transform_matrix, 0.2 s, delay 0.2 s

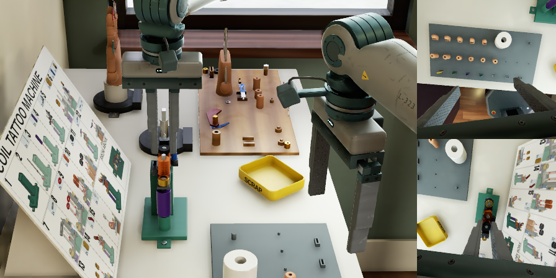R 717 -93 152, 0 0 -100, 97 -23 0, 19. L 526 196 178, 0 0 -100, 0 -100 0, 128. Base. Camera 914 925 767, -23 -83 -50, -97 25 1
right matrix: 0.231 0.973 0.002 0.717 0.973 -0.231 0.001 -0.093 0.001 0.002 -1.000 0.152; gripper: 0.019
left matrix: 1.000 0.001 -0.001 0.526 0.001 -1.000 0.000 0.196 -0.001 0.000 -1.000 0.178; gripper: 0.128
base: 0.000 0.000 0.000

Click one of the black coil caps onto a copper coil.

right matrix: 0.232 0.973 0.000 0.718 0.973 -0.232 0.001 -0.093 0.001 0.000 -1.000 0.149; gripper: 0.000
left matrix: 1.000 0.001 -0.002 0.527 0.001 -1.000 0.000 0.196 -0.002 0.000 -1.000 0.178
